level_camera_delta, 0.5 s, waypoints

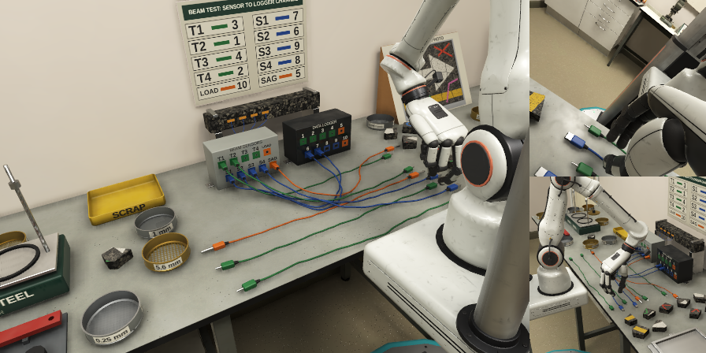R 405 471 794, 3 100 1, 43 0 -90, 19, tips 21 46 177, 34 86 178, 9 87 178, -14 57 94, -30 56 85. Base. Camera 539, -4 49 87, 100 9 0

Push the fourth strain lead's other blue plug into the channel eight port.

R530515515500500499499t500499500i500500500m500500500r500500500l500500499 B500500500
